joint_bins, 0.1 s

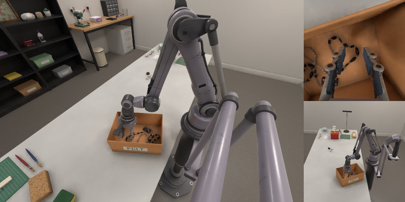R joints -25 29 165 9 82 109, 311 187 53, 6 20 -98, 99 9 8, 40. Camera 39 408 640, 34 -63 -70, -88 -48 0

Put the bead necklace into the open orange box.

129 120 121 128 128 129 97
